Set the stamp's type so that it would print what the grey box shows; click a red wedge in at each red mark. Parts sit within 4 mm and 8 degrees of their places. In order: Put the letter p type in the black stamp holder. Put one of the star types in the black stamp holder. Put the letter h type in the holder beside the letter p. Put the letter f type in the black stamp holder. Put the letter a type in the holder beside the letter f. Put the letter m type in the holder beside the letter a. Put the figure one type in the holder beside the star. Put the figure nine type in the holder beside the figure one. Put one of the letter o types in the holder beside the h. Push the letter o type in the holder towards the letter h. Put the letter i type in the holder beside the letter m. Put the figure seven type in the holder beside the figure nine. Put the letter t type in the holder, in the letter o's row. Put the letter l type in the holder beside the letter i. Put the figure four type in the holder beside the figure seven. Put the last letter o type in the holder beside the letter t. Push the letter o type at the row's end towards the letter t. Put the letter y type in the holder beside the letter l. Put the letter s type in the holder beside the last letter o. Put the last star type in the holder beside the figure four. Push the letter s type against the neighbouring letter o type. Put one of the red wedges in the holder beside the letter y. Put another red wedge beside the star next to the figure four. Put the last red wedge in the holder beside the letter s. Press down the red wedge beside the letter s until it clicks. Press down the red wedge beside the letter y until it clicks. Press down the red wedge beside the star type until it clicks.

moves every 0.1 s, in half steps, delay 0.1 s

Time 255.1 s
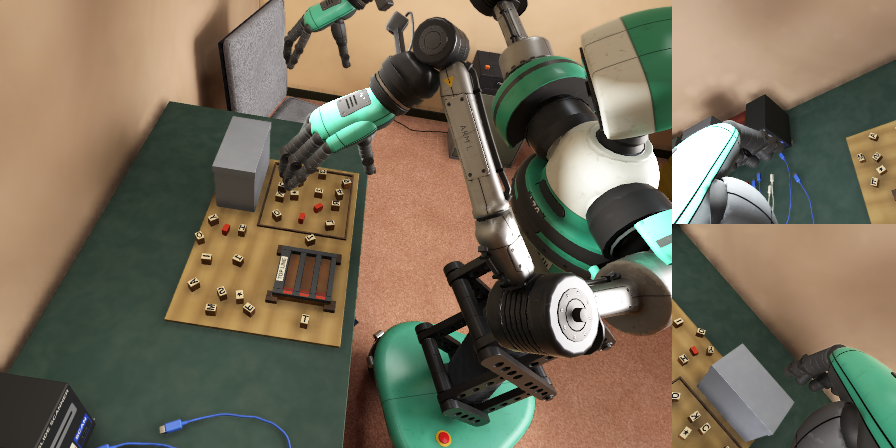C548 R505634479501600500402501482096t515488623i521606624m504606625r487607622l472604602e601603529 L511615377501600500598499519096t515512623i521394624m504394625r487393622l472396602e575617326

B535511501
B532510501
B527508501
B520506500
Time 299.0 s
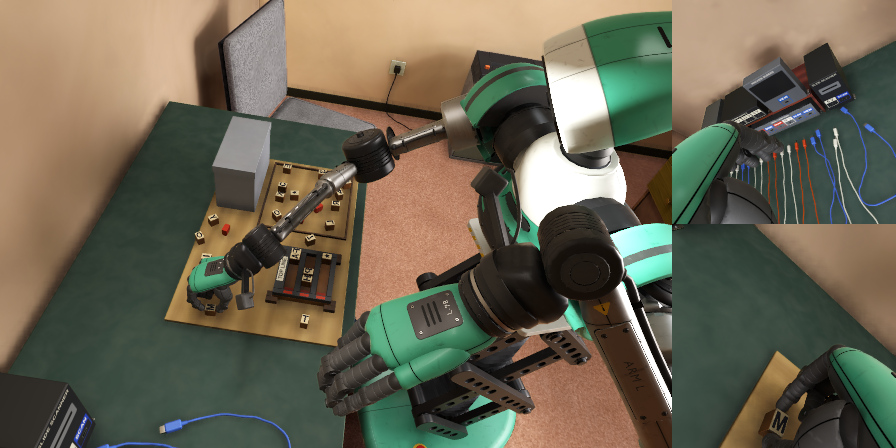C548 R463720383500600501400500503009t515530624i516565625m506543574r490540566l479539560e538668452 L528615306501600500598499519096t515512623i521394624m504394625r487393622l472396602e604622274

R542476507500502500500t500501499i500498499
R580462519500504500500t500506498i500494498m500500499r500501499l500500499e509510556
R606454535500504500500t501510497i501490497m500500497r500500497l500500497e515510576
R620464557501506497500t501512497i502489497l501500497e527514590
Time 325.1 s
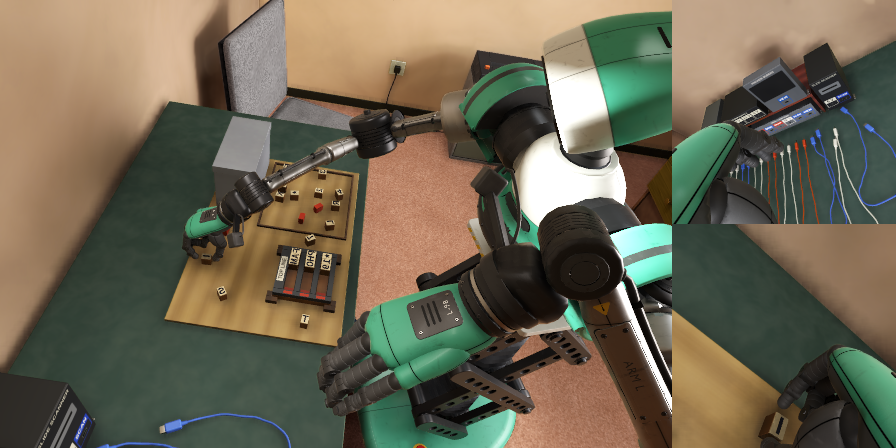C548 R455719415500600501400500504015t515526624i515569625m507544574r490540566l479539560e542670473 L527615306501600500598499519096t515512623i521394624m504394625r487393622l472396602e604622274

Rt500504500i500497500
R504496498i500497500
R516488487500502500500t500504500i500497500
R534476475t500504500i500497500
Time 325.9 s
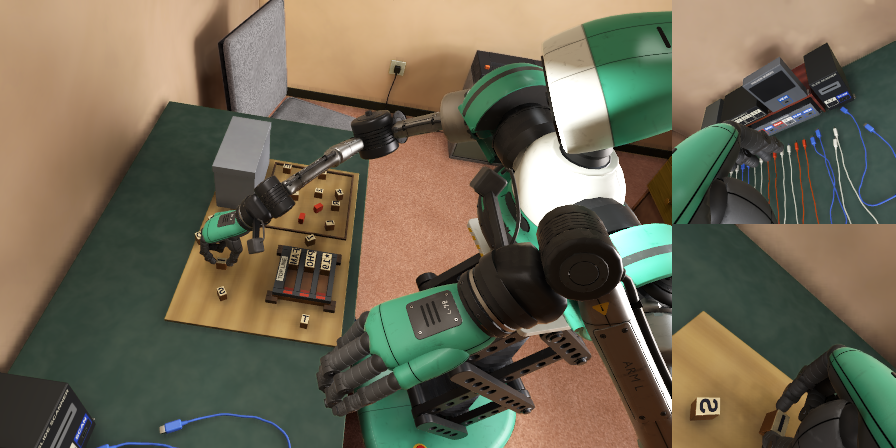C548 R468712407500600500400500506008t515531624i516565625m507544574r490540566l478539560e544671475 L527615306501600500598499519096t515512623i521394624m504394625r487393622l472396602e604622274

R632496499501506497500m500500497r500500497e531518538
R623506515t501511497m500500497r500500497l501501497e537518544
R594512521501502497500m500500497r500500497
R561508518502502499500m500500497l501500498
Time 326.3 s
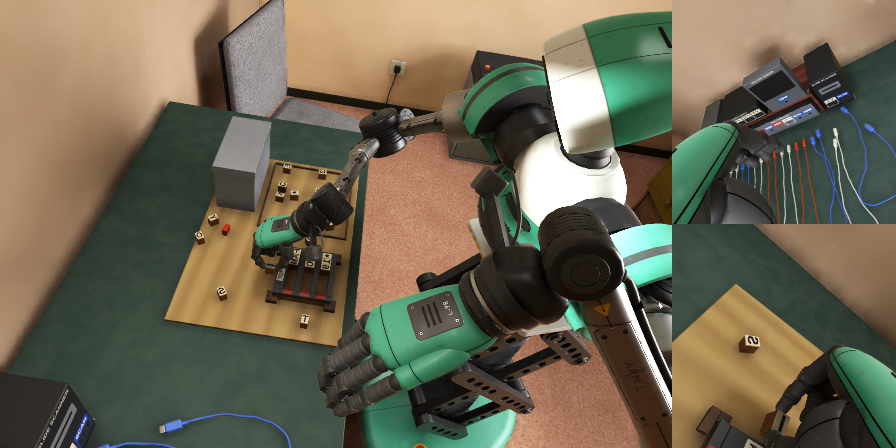C548 R495710406500600500400500510006t515532624i515564625m507544571r490540563l479539557e550675482 L528615306501600500598499519096t515512623i521394624m504394625r487393622l472396602e604622274

R531506511m500500497r500500497l500500498
hold
R500500500499500498500m500500497r500501497l500500498
hold
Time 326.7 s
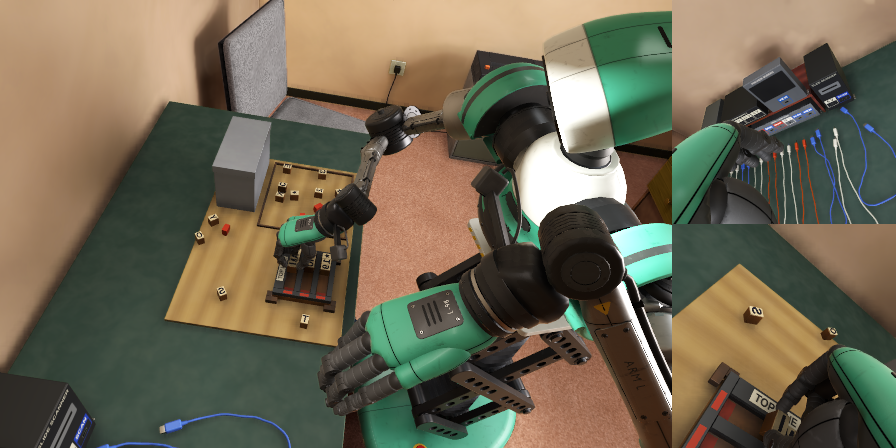C548 R503712408500600501401499511006t515533624i515564625m507544567r490540559l479539554e553676486 L528615306501600500598499519096t515512623i521394624m504394625r487393622l472396602e605622274

R500500500m500500497l500501498
R501504502
R502510504m500501498r499501499
R502512504
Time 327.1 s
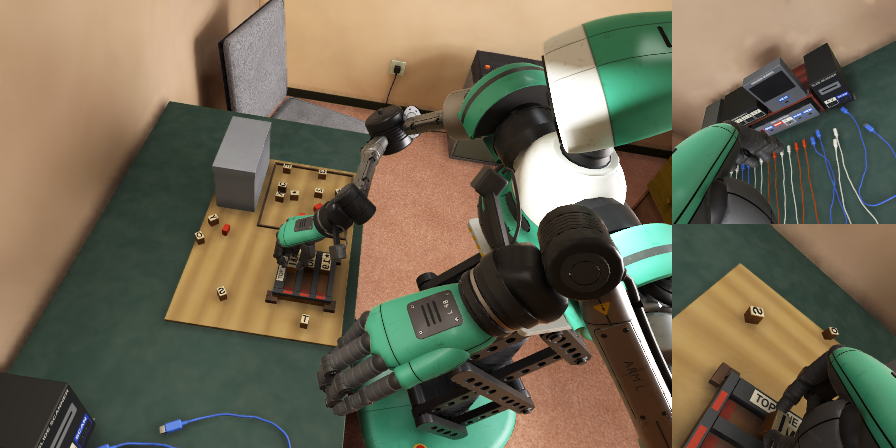C548 R503712408500600500401500511006t515533624i515564625m507544564r490541557l479540552e553676486 L528615306501600500598499519096t515512623i521394624m504394625r487393622l472396602e604622274

R501512502
R499510503r500501499l500501499
R499510503
hold
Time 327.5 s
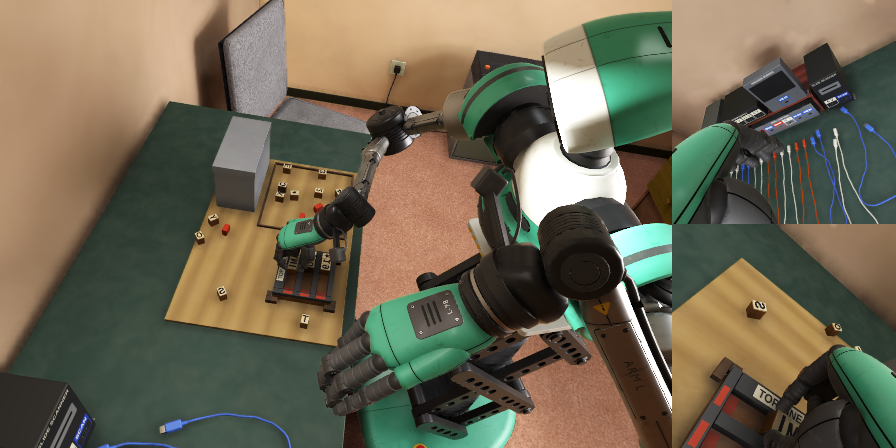C548 R503714409500600500401500511006t515533624i515564625m507545563r490542557l478541551e554677487 L528615306501600500598499519096t515512623i521394624m504394625r487393622l472396602e605622274

hold
hold
hold
R500502500t500507498i501494498r500501500
Rt500502500i500499500r500501500
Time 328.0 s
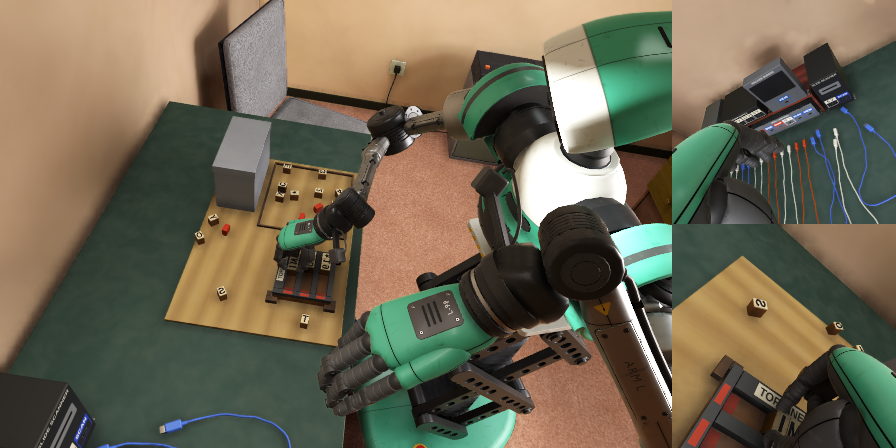C548 R503715409500600500401500511007t515532624i515564625m507545563r490542556l478541551e555677487 L528615306501600500598499519096t515512623i521394624m504394625r487393622l472396602e605622274

Rt500499500i500501500r500499500
R500500500t500499500i500502500r500499500
R499498498t500498500i500502500
R498494496t500498500i500503500
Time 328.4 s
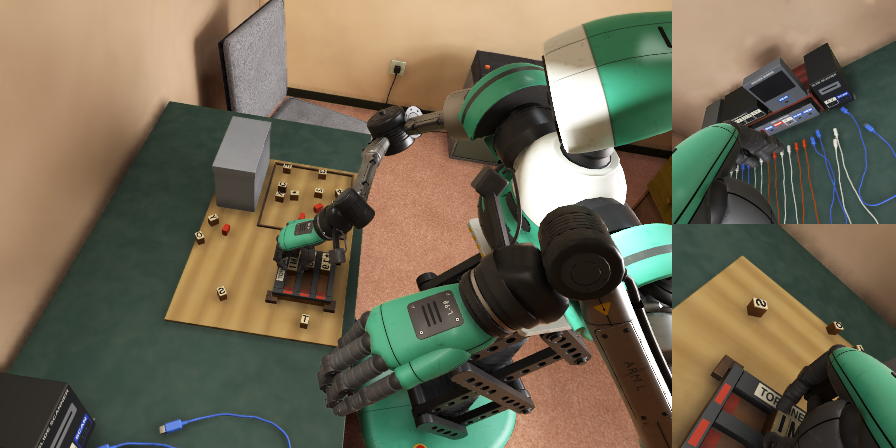C548 R503715409500600500401500511009t515531625i515565625m507545563r490542556l478541551e555677487 L528615306501600500598499519096t515512623i521394624m504394625r487393622l472396602e605622274

R500486496t500491500i500507500m500499503r500499502l500499501
R502480499500498500500i500506500m500499507r500499506l500499503
R505478513500490500500m500498507l501497504
R509480531500480500500m499499507l501499506
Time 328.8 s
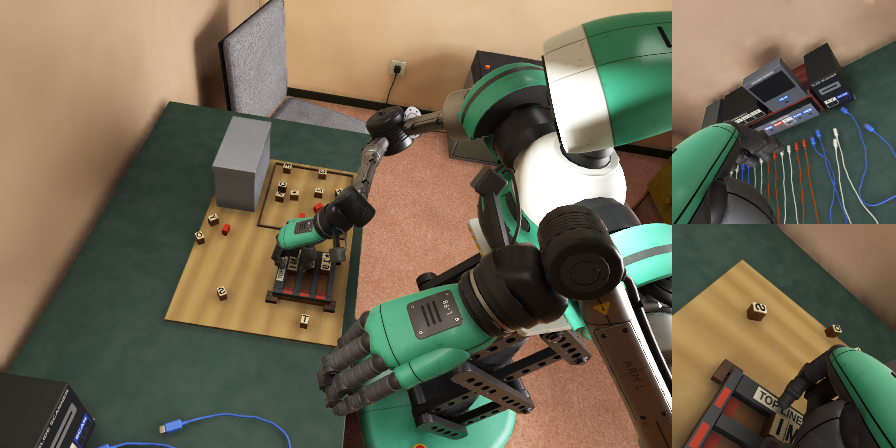C548 R503713408500600500401500510018t515524625i515571625m507544566r490541558l478541552e554676486 L527615306501600500598499519096t515512623i521394624m504394625r487393622l472396602e604622274

R520484560500462500500m499500505r500500502l500500504 L501498502
R527488583500444500500r500500502l500500503e558418623
R534504595500434500500r500500502l500500502
R534520591500436500500m500500501r500500502
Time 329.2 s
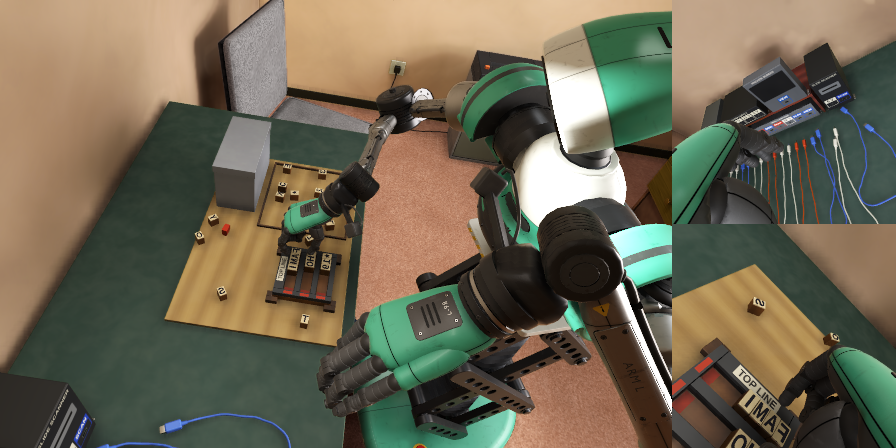C548 R506710419500600501401500485021t515521624i515573625m506543573r490541563l478539557e561667503 L527615306501600500598499519096t515512623i521394624m504394625r487393622l472396602e604622274

R525526570499452498500r500500502l501500502
R515520546497470499500r500500502
R507512521500484500500
R502506508500494500500
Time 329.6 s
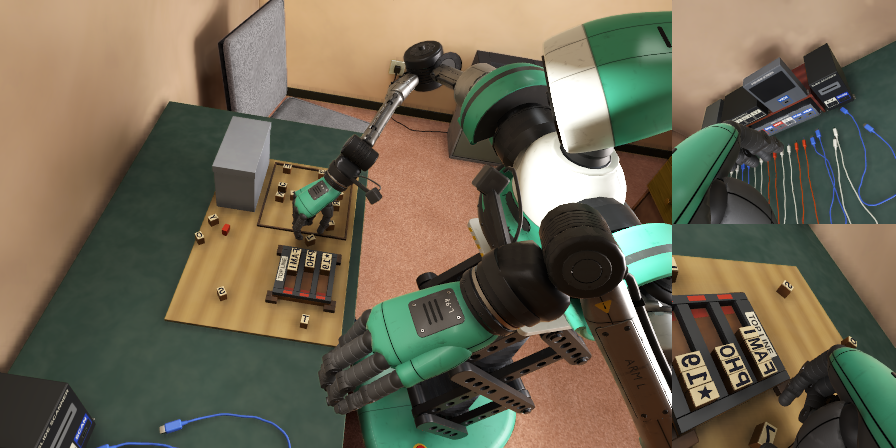C548 R512714434500600500413500451021t515521624i515573625m506543574r490541565l479539559e574649519 L528614307501600500598499519096t515512623i521394624m504394625r487393622l472396602e604622274

hold
hold
R501510502t500503500i500499500
R500520500t500505500i500497500
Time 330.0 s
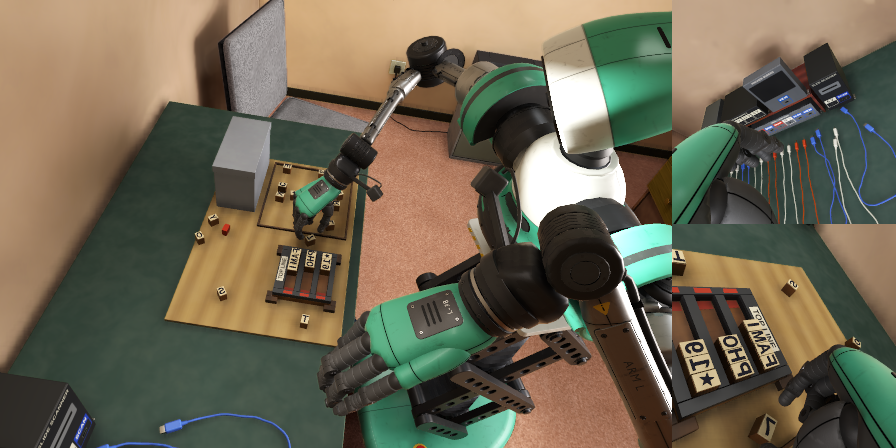C548 R512715435500600500414500449021t515521624i515573625m506543574r490541566l479539560e574647520 L528615306501600500598499519096t515512623i521394624m504394625r487393622l472396602e604622274

R502522499t500505500
R502518499t500505500i500497500
R500512500t500504500i500497500
Rt500504500i500497500
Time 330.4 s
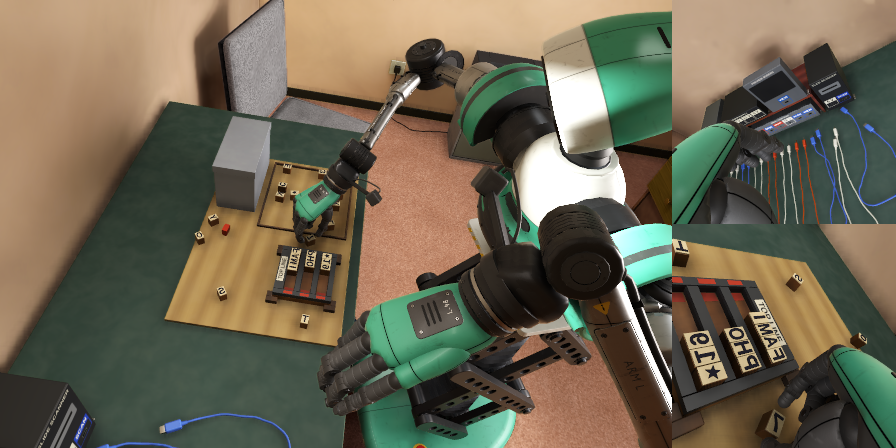C548 R512719435500600500414500449015t515526624i515570625m506543574r490541566l479539560e574649519 L528615306501600500598499519096t515512623i521394624m504394625r487393622l472396602e604622274

Rt500504500i500497500
R500496500t500504500i500497500
R500486500t500504500i500497500
R502474495500504500500t500504500i500497500
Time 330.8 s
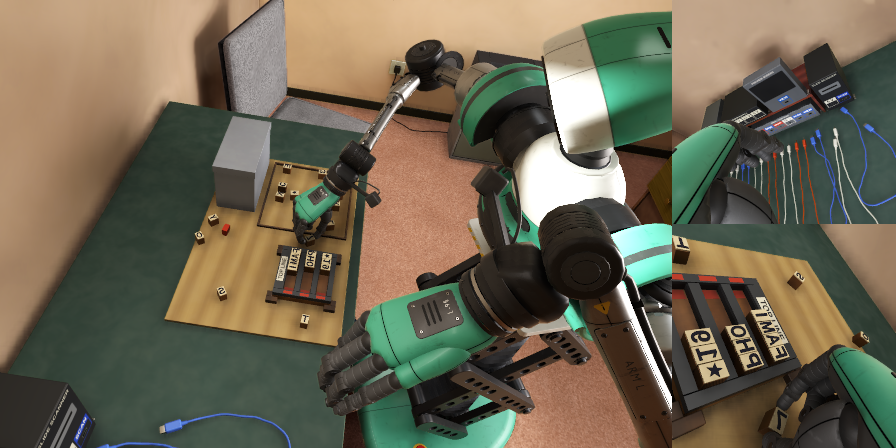C548 R512719435500600500414500449009t515531624i516567625m506543574r490541566l479539560e574650519 L528615306501600500598499519096t515512623i521394624m504394625r487393622l472396602e604622274

R508454476500518500500t500504500i500496500
R516440449502532499500t500503499i500498499
R523442418502552499500t500507497i500493498m500501498r500500498l500500498
R528454398500566500500t501511496i501489497m500500497r500500497l500500497e417618388
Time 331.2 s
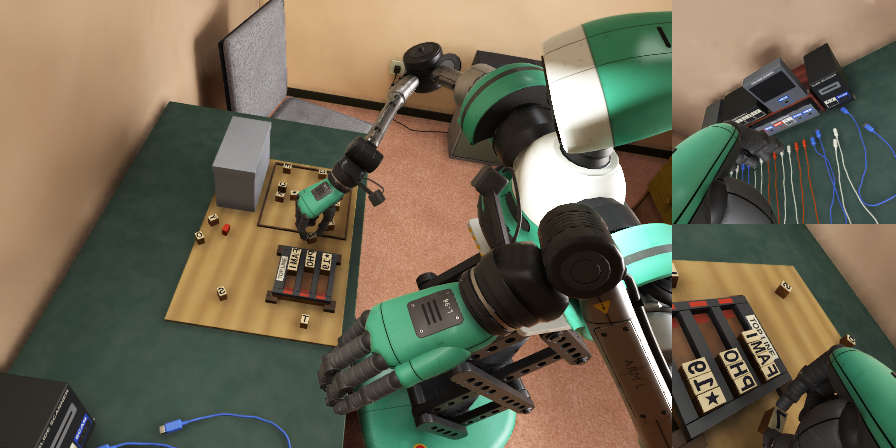C548 R513711430500600501408501460006t515533625i516566626m506543574r490541566l479539560e572652517 L528615307501600500598499519096t515512623i521394624m504394625r487393622l472396602e604622274

R528474398500566500500l501500497e418614365
R526492412500558500500m500500497r500500497l501500497e437590366
R520518442502538499500m500500497r500500497
R510532472503518501500m500500497l500500498
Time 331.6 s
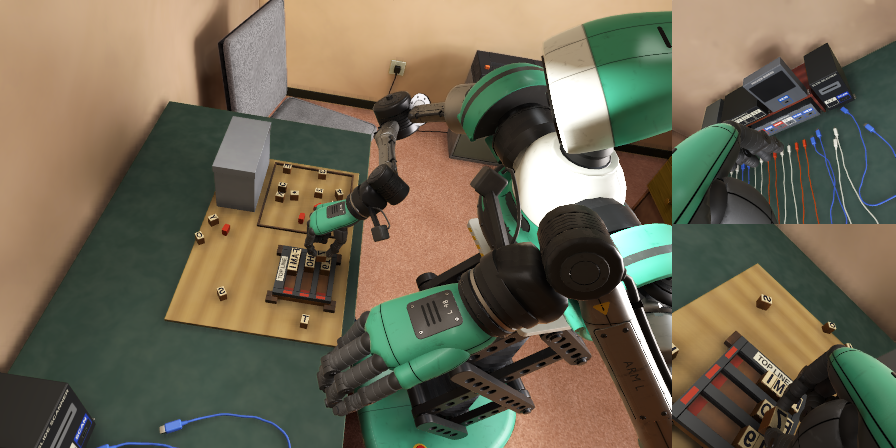C548 R519705410501600500400501503005t515534624i515565625m506543571r490541563l479539557e557674493 L527615306501600500598499519096t515512623i521394624m504394625r487393622l472396602e604622274

R503534494m500500497r500500497l500500498
R502526499
R500514500498500501500m500500497r500501497l500501498
hold
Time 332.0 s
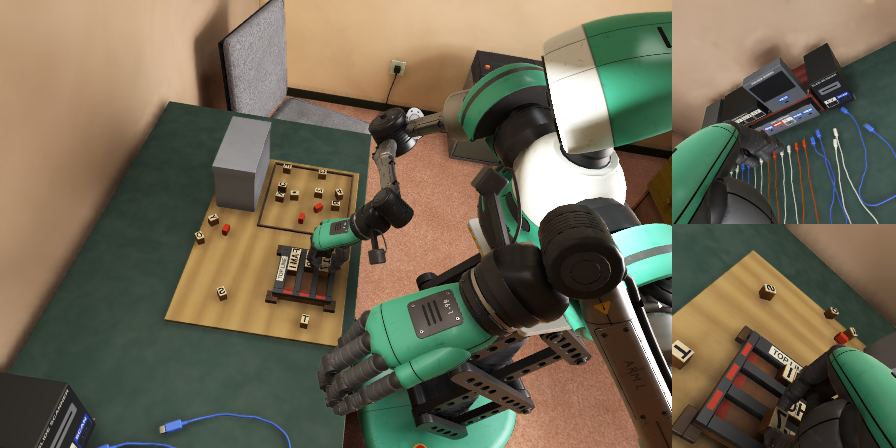C548 R520710407500600501401500511005t515534624i515565625m506543567r490540560l479539554e556679487 L528615306501600500598499519096t515512623i521394624m504394625r487393622l472396602e604622274

Rm500500497l500501498
Rm500501498r499501498
hold
R503504501500502500500
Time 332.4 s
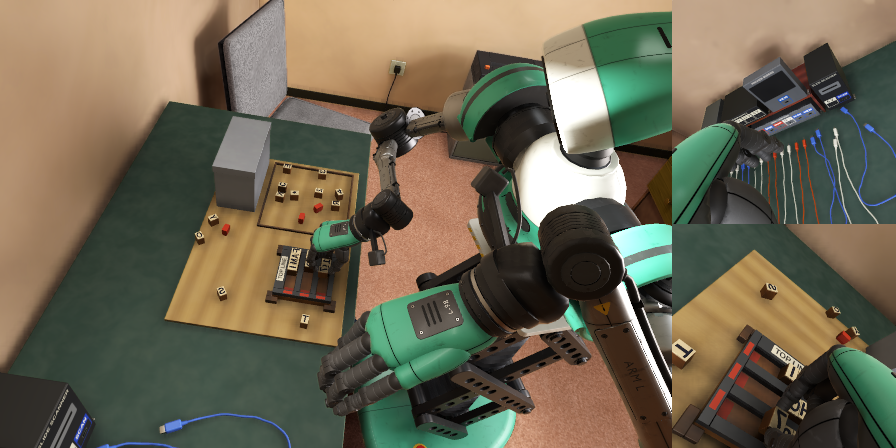C548 R520712407500600500401500511005t515534624i515565625m506544564r490541557l479540552e557679487 L528615306501600500598499519096t515512623i521394624m504394625r487393622l472396602e604622274

R504508503500506500500m500501499r500501499l500501499
R504510503
R501510502
R501510502
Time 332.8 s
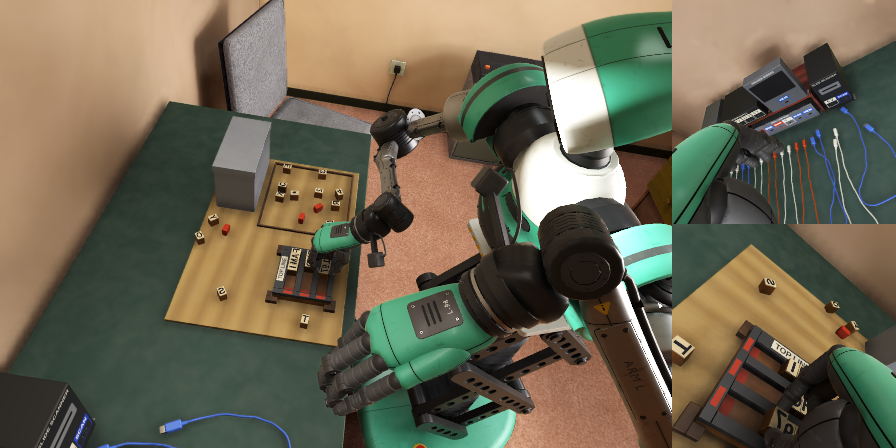C548 R521713407500600500401500514006t515534624i515565625m506545562r490542556l478541551e558679487 L528615306501600500598499519096t515512623i521394624m504394625r487393622l472396602e604622274

R499510503
R499506503
hold
R500500500
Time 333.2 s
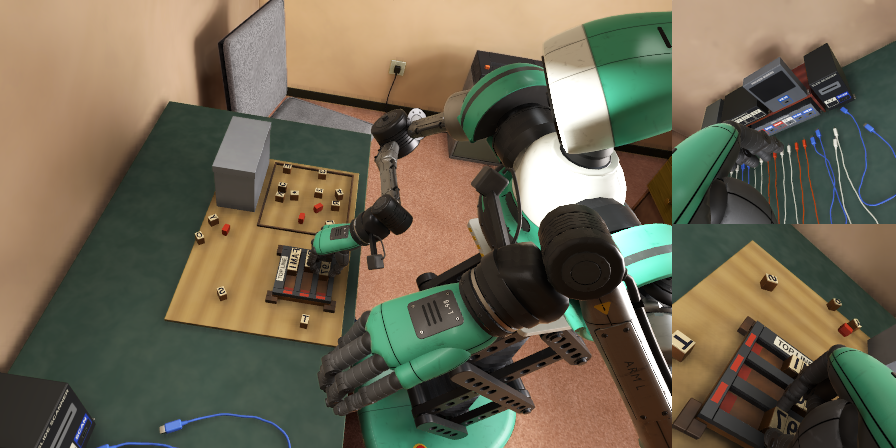C548 R521715408500600500401500514006t515534624i515565625m506545562r490543556l478541551e558680488 L528615306501600500598499519096t515512623i521394624m504394625r487393622l472396602e604622274

hold
hold
Rt500505499i501495499
R500502500t500499500i500499500
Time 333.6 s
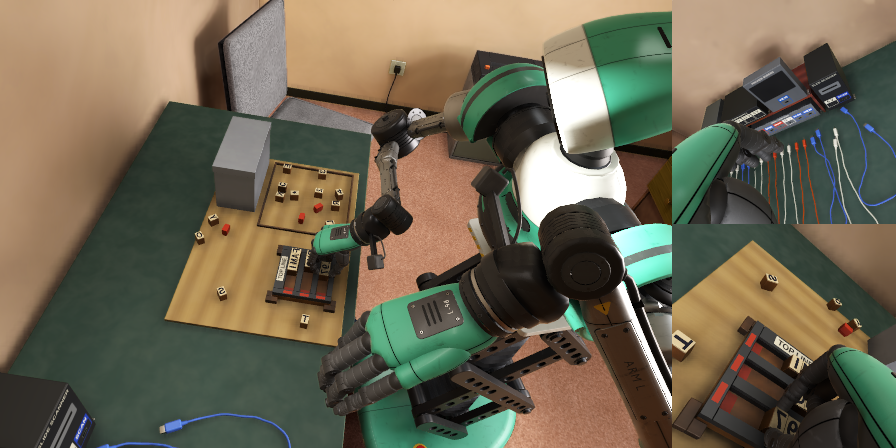C548 R521715407500600500401500514006t515534624i515565625m506545562r490543556l478541551e558680488 L528615306501600500598499519096t515512623i521394624m504394625r487393622l472396602e604622274

Ri500501500
R500500500t500499500i500502500
R498496496t500498500i500503500
R496494493t500497500i500503500
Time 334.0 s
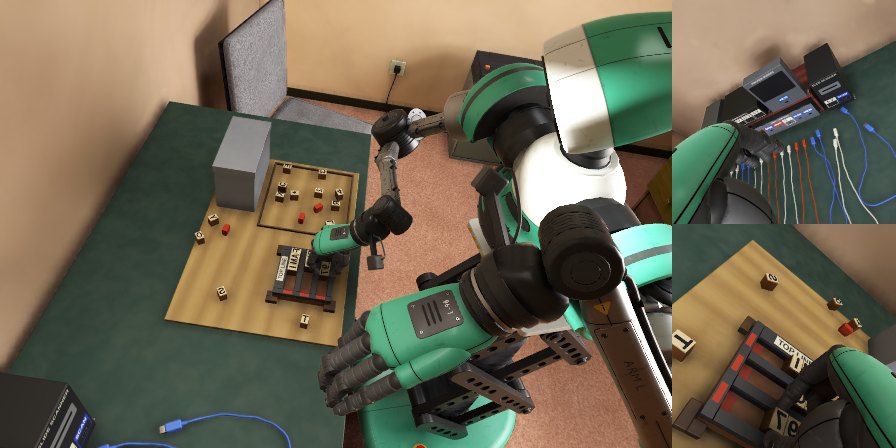C548 R521715407500600500401500514009t515532624i515567625m506545562r490543556l478541551e558680488 L528615306501600500598499519096t515512623i521394624m504394625r487393622l472396602e604622274

R497488495t500490500i500507500m500499504r500500503l500500502
R498482496i500505500m500498507r500499504l500499503
R497486490500490500500i500502500m500499508r500498507l501498506
R495494482500474500500m500499507l500499504
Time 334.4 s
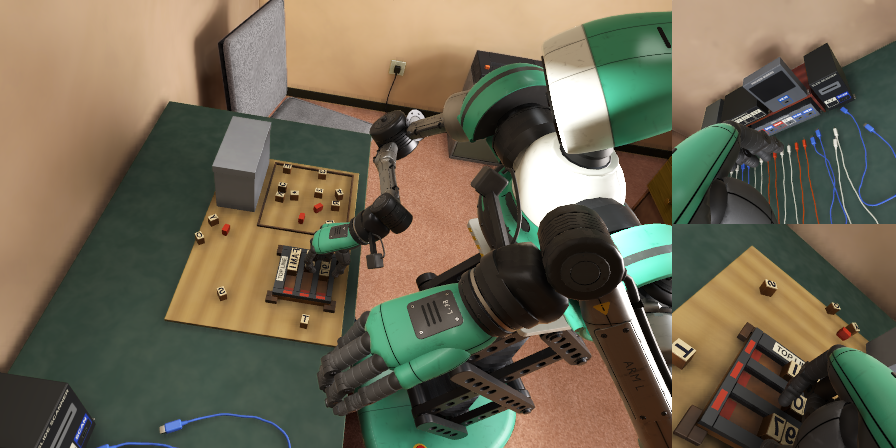C548 R520713406500600500401500513020t515523624i515573625m506544567r490542559l478541553e557680486 L528615306501600500598499519096t515512623i521394624m504394625r487393622l472396602e604622274

R490500472502448499500i500499500m500500505r500500504
R485500458500426500500m500500502r500500502l500500502e487466527
R482498448499410498500m500500502r500500502e482460525
R480498445499404498500r500500502e480462517
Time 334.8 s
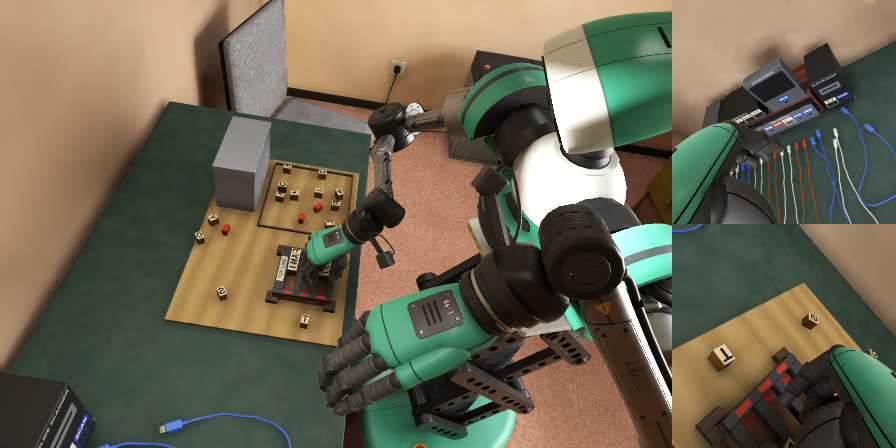C548 R518713399500600501404501472021t515522624i515572625m506543573r490541564l478540557e555676489 L528615306501600500598499519096t515512623i521394624m504394625r487393622l472396602e604622274

R479498443497402499500r500500502l501500502e476466506
R479500443497402499500
R480502445496406502500
R480506449496414502500
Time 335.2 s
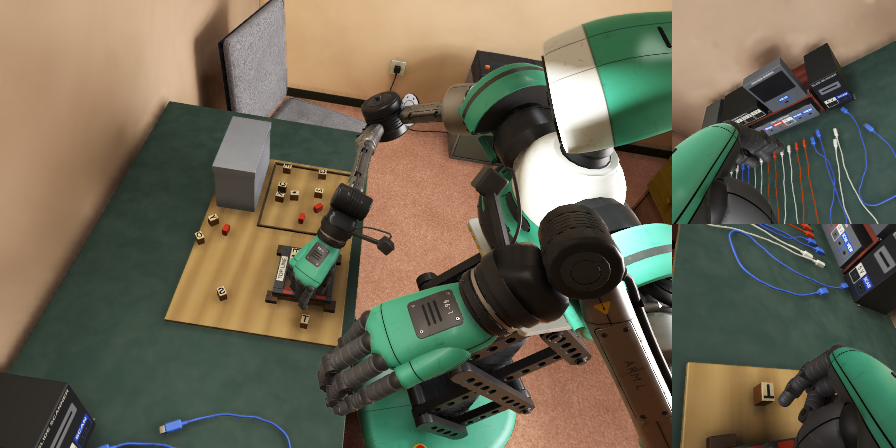C548 R514713388501600502444502417020t515522624i515572625m506543574r490541566l479540559e550669489 L528615306501600500598499519096t515512623i521394624m504394625r487393622l472396602e604622274

R485508463497436499500l500499500
R492508475497458499500
R498506488497480499500
hold
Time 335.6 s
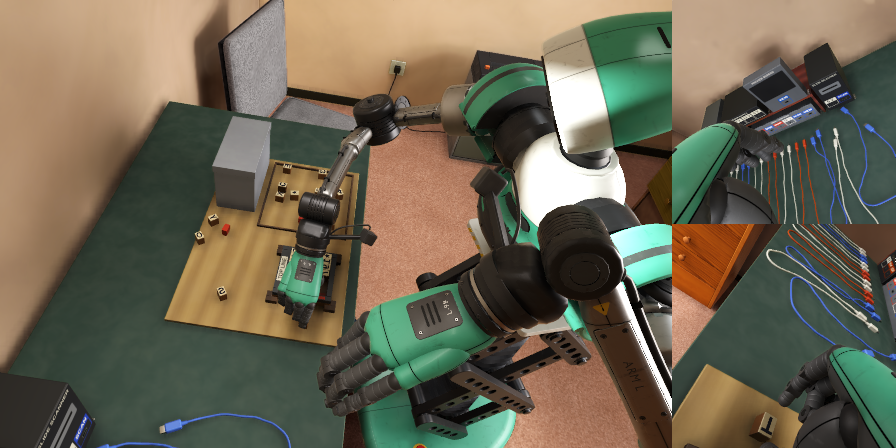C548 R511715380500600501482501402020t515522624i515572625m506543574r490541566l479539559e544667483 L527615306501600500598499519096t515512623i521394624m504394625r487393622l472396602e604622274

hold
R501498502500500500500
R500500500t501503500i500498500
R500510500t501505500i500496500
R500520500i500496500
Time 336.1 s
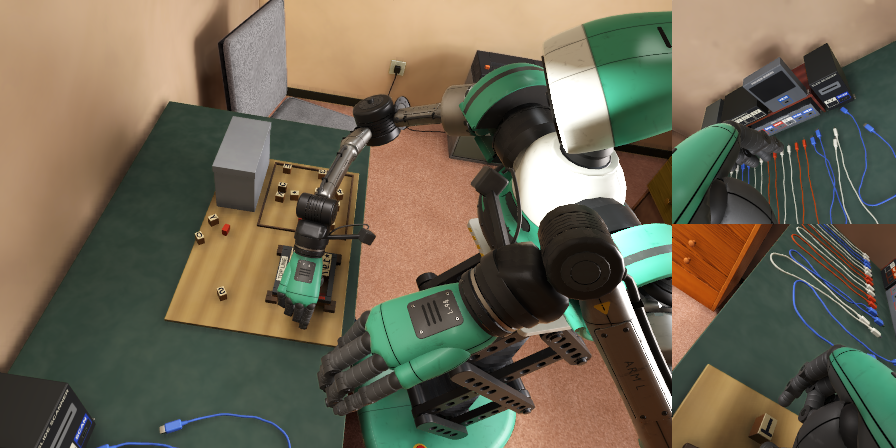C548 R511715380501600501483501401019t515523624i515572625m506543574r490541566l479539559e544667482 L528615306501600500598499519096t515512623i521394624m504394625r487393622l472396602e604622274

R501522502t500504500i500496500
R500518500t500504500i500496500
R500510500i500496500
R500504500t500504500i500495500
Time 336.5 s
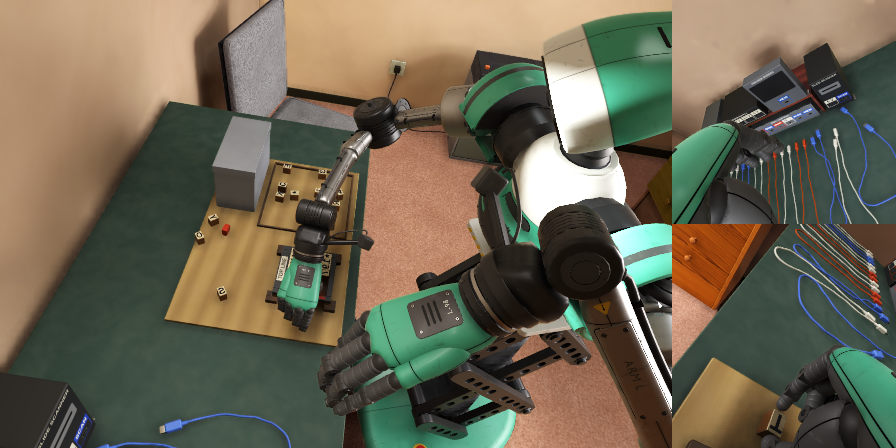C548 R511719380501600501483501401011t515528624i515567625m506543574r490541566l479539559e545668482 L528615306501600500598499519096t515512623i521394624m504394625r487393622l472396602e604622274

Rt500504500i500495500
R501498502500498500500i500495500
R501488506500486500500t500501499i500497499
R499476512501472502500t500506498i501494498m500501499r500500498l500501499
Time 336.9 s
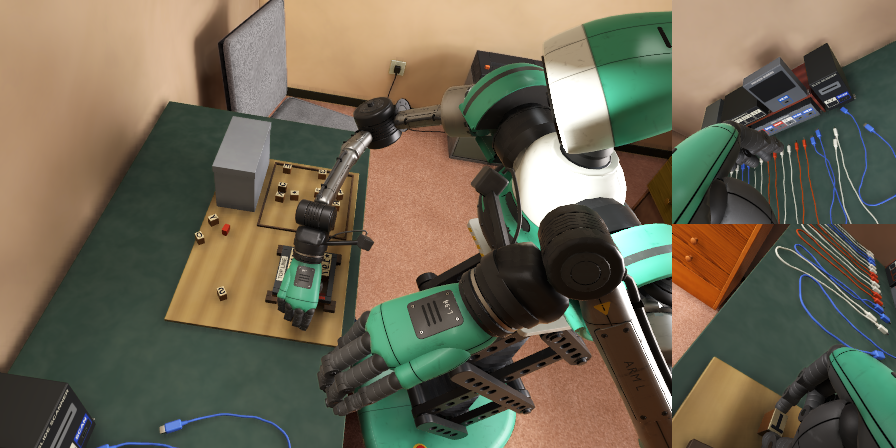C548 R511719381501600501484501401008t515530625i515564626m506543574r490541566l479539559e545668482 L528615306501600500598499519096t515512623i521394624m504394625r487393622l472396602e604622274

R499460523501446502500t501510497i502490497m500500497r500500497l501500497
R499454532500422500500t501511497
R498464539499406498500t501511497i501490497m500500497r500500497l501501497
R499478541501398497500i501490497m500500497r500500497l501500497
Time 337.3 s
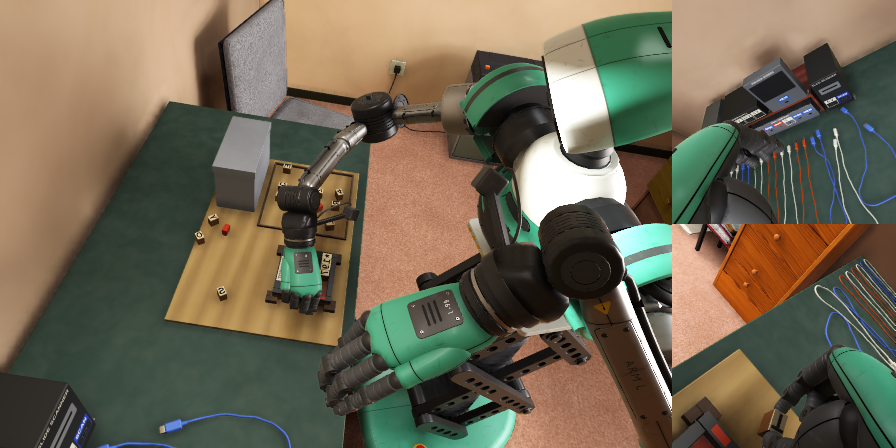C548 R511712386500600501527501404006t515531624i516562625m506543571r490541563l479539557e542664481 L528615306501600500598499519096t515512623i521394624m504394625r487393622l472396602e604622274

R500490543502396499500m500500497
R500496543500396500500m500500497r500500497l500500498
R500504543501400497500e474478446
R500508538502408499500m500500497r500501497l500501498
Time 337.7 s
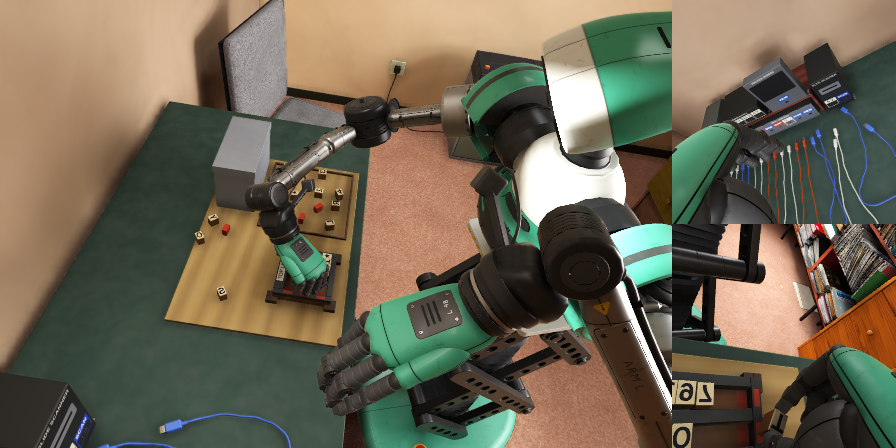C548 R511710395499600500585501447006t515531624i516562625m507544568r490540560l479539554e537661472 L527615306501600500598499519096t515512623i521394624m504394625r487393622l472396602e604622274

R499508528502432499500
R500508518502456499500
R501506511503478501500m500500497r499501498l500501499
hold
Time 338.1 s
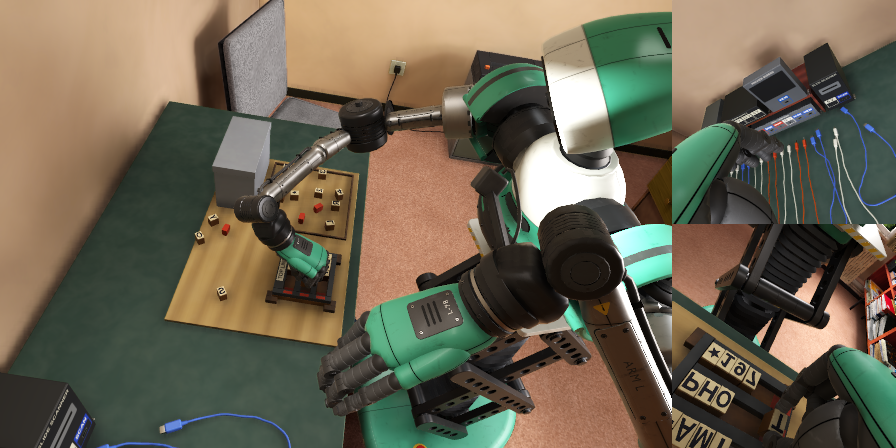C548 R510711400500600501599500487006t515531624i516562625m507543566r490541558l479540552e534659465 L528615306501600500598499519096t515512623i521394624m504394625r487393622l472396602e604622274

hold
Rm500501499r500501499l500501499
hold
R500504500
R501508502500502500500
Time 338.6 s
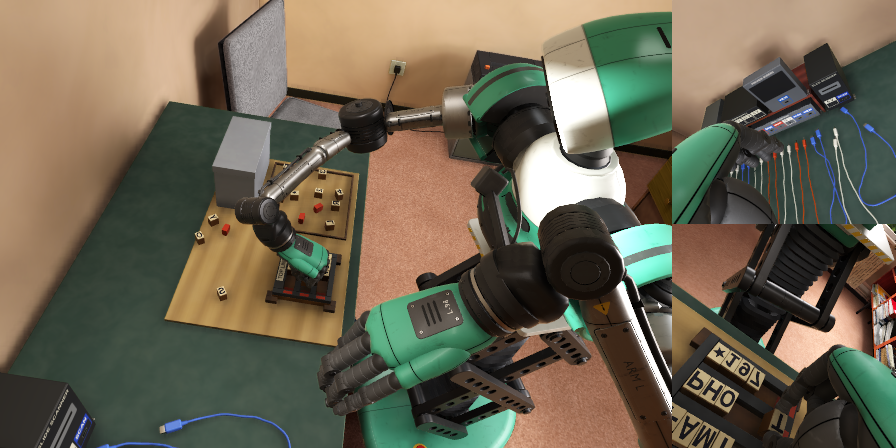C548 R511712400500600501599500488007t515531624i516562625m507544563r490543556l478542551e534659464 L528615306501600500598499519096t515512623i521394624m504394625r487393622l472396602e604622274

R501512502
R499512503
R499510503
R501508502
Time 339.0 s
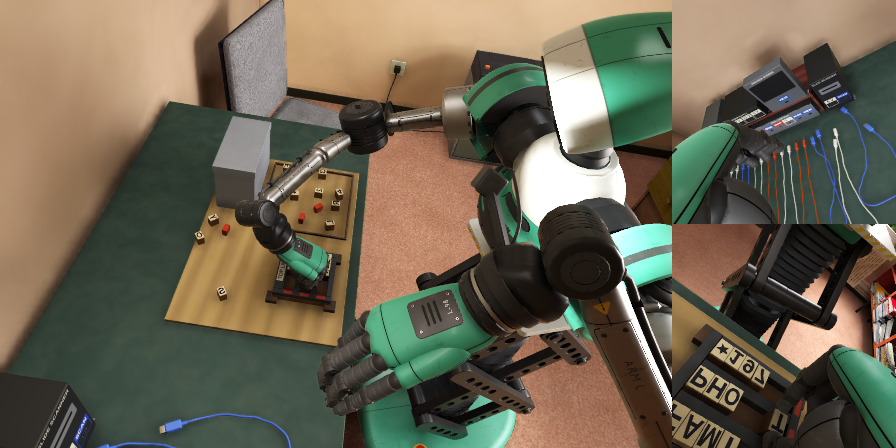C548 R511714401500600501599500488007t515531624i516562625m507544563r490543556l478542551e535659464 L528615306501600500598499519096t515512623i521394624m504394625r487393622l472396602e604622274

R501506502
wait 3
R500500500t501507498i501494498
Rt500501500i500499500
Rt500499500i500501500
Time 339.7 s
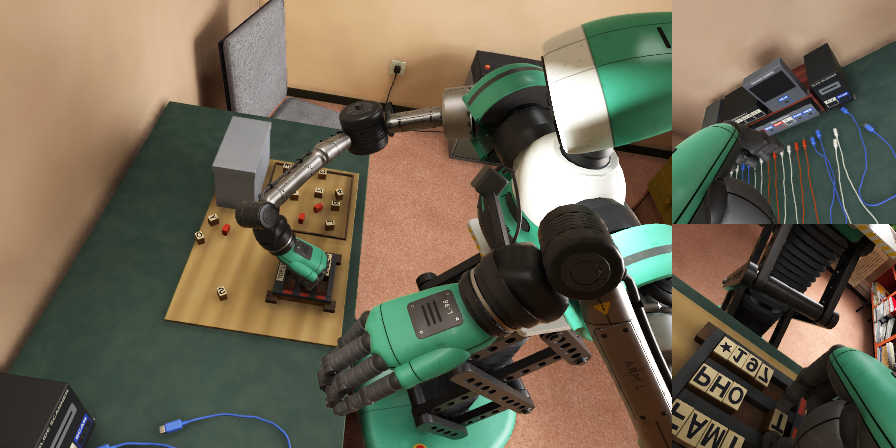C548 R511715401500600501599500488007t516531624i516563625m507544563r490543556l478542551e535660465 L528615306501600500598499519096t515512623i521394624m504394625r487393622l472396602e604622274

R500498500t500498500i500501500
R500494500t500498500i500502500
R502488504t500497500i500502500
R505482518500498500500t500493500i500507500m500499503r500499502l500499502
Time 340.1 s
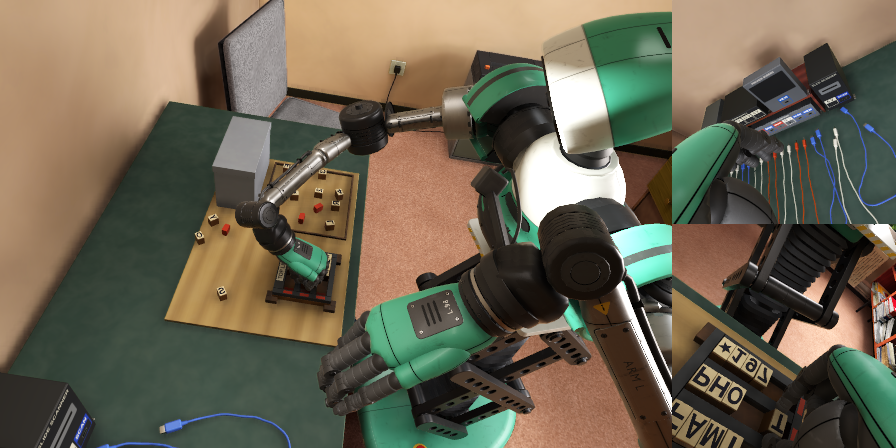C548 R511715401500600501599500488010t515529624i516565626m507545563r490543556l478542551e535660465 L528615306501600500598499519096t515512623i521394624m504394625r487393622l472396602e604622274

R510476537500492500500t500493500i500507500m500499507r500499504l500499503e502484535
R519466571500484500500m500498507r500497505l501498506e505466565
R528462601500478500500m500500506r500499506l500499504e511452591
R535478624499474498500m500500505r500500504e524456602
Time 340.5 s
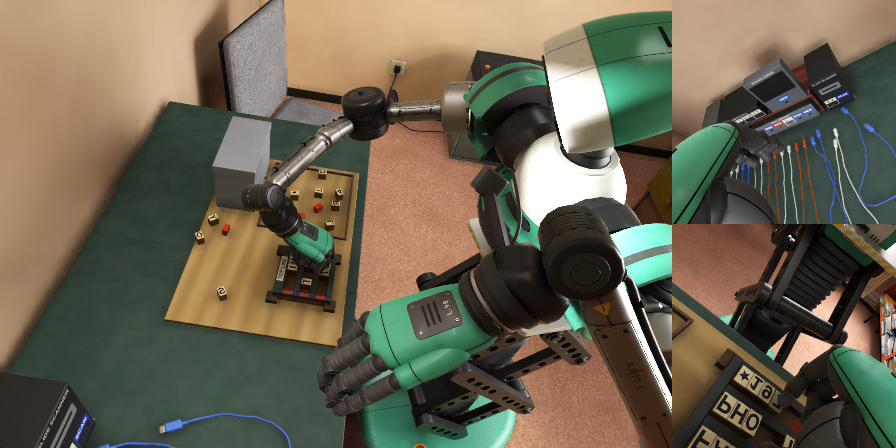C548 R513709411499600501600501495020t515522624i516572626m507543569r490540560l479540555e535656472 L527615306501600500598499519096t515512623i521394624m504394625r487393622l472396602e605622274

R537498632501472497500r500501503l500500502e538470600
R535522628501472497500r500500502e548486588
R532536618501474497500m500501501r500500502e550494575
R526536588502480499500l500500501e539496554
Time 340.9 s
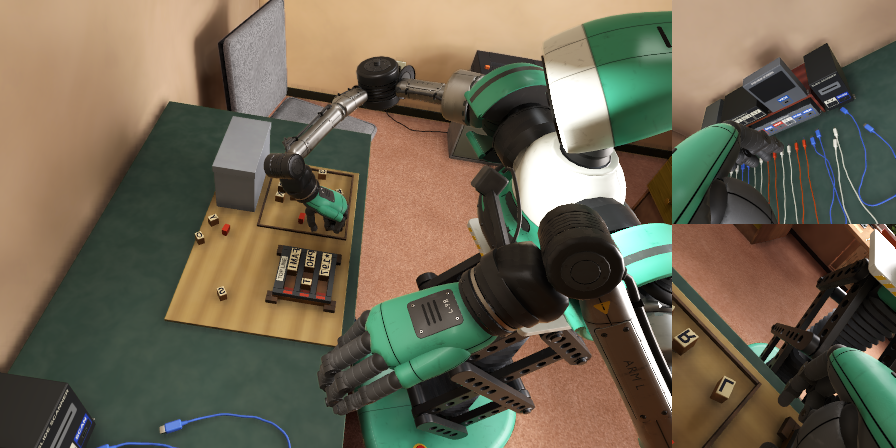C548 R520710438500600500599500515021t515522624i516572626m507543573r490541564l478540558e542650493 L528615307501600500598499519096t515512623i521394624m504394625r487393622l472396602e604622274

R516526557502486499500r500500501l500500501
R507514526
hold
Rl501499501
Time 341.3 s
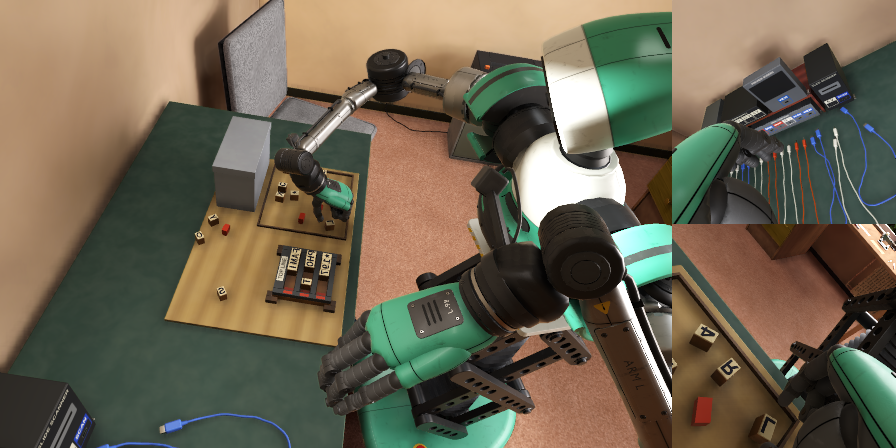C548 R523714448500600501597500523021t515522624i516572626m507544574r490541566l478540559e549649501 L528615306501600500598499519096t515512623i521394624m504394625r487393622l472396602e604622274

hold
R500500500t500502500i500497500
R500510500t500504500i500495500
R500520500
R500522500t500504500i500495500
